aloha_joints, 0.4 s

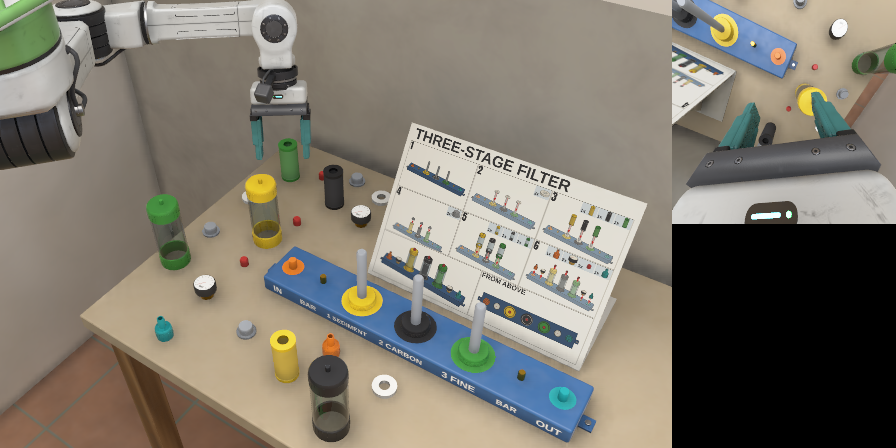R joints -41 79 93 100 -95 -90 -86, 723 -111 237, -24 -12 -96, -45 89 0, 73. Torso joints 497. Base. Camera -144 -689 1002, 65 35 -68, 45 -89 -3
[-0.717, 1.385, 1.621, 1.740, -1.654, -1.573, -1.495, 0.78, 0.497, 0.000, 0.000, 0.000]

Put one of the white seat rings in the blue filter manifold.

[-0.843, 1.274, 1.661, 1.512, -1.666, -1.554, -1.343, 0.68, 0.498, 0.000, 0.000, 0.000]
